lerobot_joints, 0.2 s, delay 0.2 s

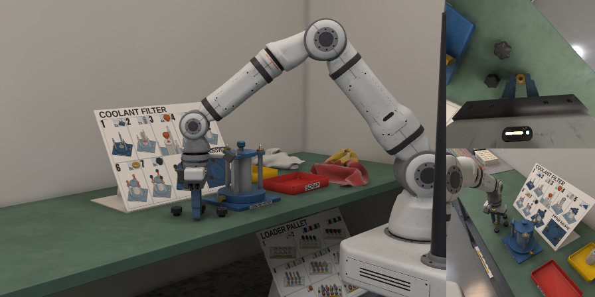R joints -44 32 97 1 52 0, 456 389 18, -1 0 -100, -69 72 1, 20. Torso joints 415. Camera -603 1277 401, 72 -67 -16, -68 -73 -1
{"j1.pos": -44.3, "j2.pos": 32.0, "j3.pos": 96.8, "j4.pos": 0.5, "j5.pos": 51.6, "j6.pos": 0.1, "grip.pos": 18, "t1.pos": 414.8}

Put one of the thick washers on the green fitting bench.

{"j1.pos": -44.3, "j2.pos": 32.2, "j3.pos": 97.2, "j4.pos": 0.6, "j5.pos": 50.7, "j6.pos": 0.2, "grip.pos": 14, "t1.pos": 414.8}
